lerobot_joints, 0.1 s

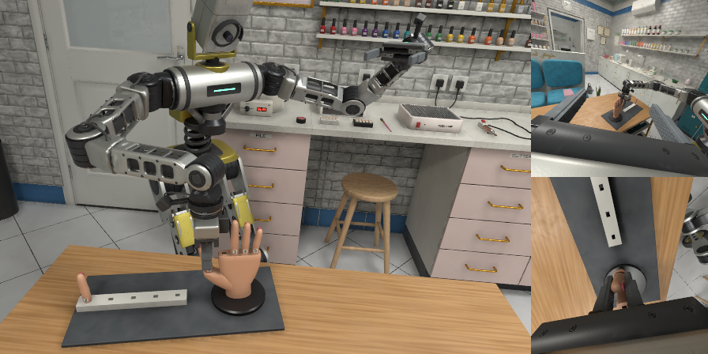R joints 78 47 -78 81 -99 92 151, 516 -285 117, 1 0 -100, -88 47 -1, 19. L joints 65 52 -12 79 -50 86 -43, 469 277 498, 23 -97 -7, -97 -23 -7, 110. Torso joints 368. Base. Camera 1105 -602 651, -70 55 -45, 59 80 6
{"right_j1.pos": 77.6, "right_j2.pos": 46.9, "right_j3.pos": -77.6, "right_j4.pos": 81.3, "right_j5.pos": -99.2, "right_j6.pos": 91.6, "right_j7.pos": 151.2, "right_grip.pos": 17, "left_j1.pos": 65.2, "left_j2.pos": 52.4, "left_j3.pos": -11.5, "left_j4.pos": 79.5, "left_j5.pos": -49.5, "left_j6.pos": 85.9, "left_j7.pos": -43.5, "left_grip.pos": 100, "t1.pos": 367.6, "forward.pos": 0.0, "left.pos": 0.0, "turn_left.pos": 0.0}

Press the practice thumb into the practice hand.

{"right_j1.pos": 77.7, "right_j2.pos": 46.6, "right_j3.pos": -77.6, "right_j4.pos": 80.7, "right_j5.pos": -98.9, "right_j6.pos": 92.1, "right_j7.pos": 150.9, "right_grip.pos": 32, "left_j1.pos": 65.1, "left_j2.pos": 52.4, "left_j3.pos": -11.5, "left_j4.pos": 79.5, "left_j5.pos": -49.5, "left_j6.pos": 85.9, "left_j7.pos": -43.5, "left_grip.pos": 100, "t1.pos": 368.0, "forward.pos": -0.2, "left.pos": 0.0, "turn_left.pos": 0.0}
